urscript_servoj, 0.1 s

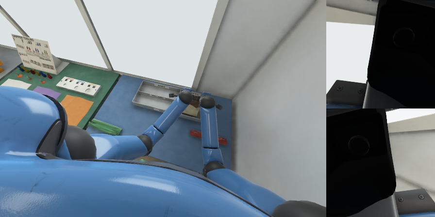R joints -16 12 97 -13 -67 -73, 643 -97 211, 69 -1 -72, 72 0 69, 6. L joints -26 17 90 -19 -67 -63, 644 19 211, 69 0 -72, -72 0 -69, 7. Torso joints 808. Base. Camera 95 20 897, 49 15 -86, 29 -96 0
servoj([-0.2858, 0.2154, 1.6843, -0.2196, -1.1684, -1.2734]) # right
rq_move(238) # right
servoj([-0.4491, 0.2910, 1.5761, -0.3322, -1.1739, -1.0998]) # left
rq_move(236) # left
set_torso([0.808])
set_base([0.000, 0.000, 0.0000])

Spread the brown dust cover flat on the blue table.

servoj([-0.2703, 0.2648, 1.6013, -0.2136, -1.1073, -1.2750]) # right
rq_move(249) # right
servoj([-0.4290, 0.3443, 1.4881, -0.3308, -1.1203, -1.1039]) # left
rq_move(239) # left
